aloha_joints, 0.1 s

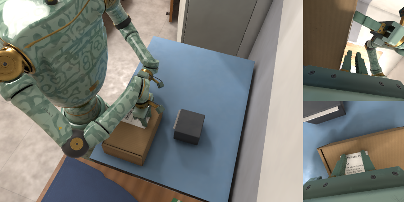R joints 63 11 -80 100 90 -117 110, 408 15 98, 13 3 -99, 21 -98 0, 40. L joints -9 32 -22 109 136 -60 7, 305 68 111, 19 -98 1, 5 3 100, 12. Torso joints 349. Base. Camera 726 -453 1063, -30 48 -83, 84 54 0
[-0.162, 0.550, -0.384, 1.896, 2.375, -1.044, 0.128, 0.11, 1.101, 0.193, -1.394, 1.739, 1.572, -2.044, 1.914, 0.36, 0.349, 0.000, 0.000, 0.000]

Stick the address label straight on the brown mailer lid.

[-0.160, 0.546, -0.386, 1.884, 2.379, -1.051, 0.121, 0.11, 1.097, 0.192, -1.395, 1.735, 1.565, -2.041, 1.912, 0.36, 0.349, 0.000, 0.000, 0.000]
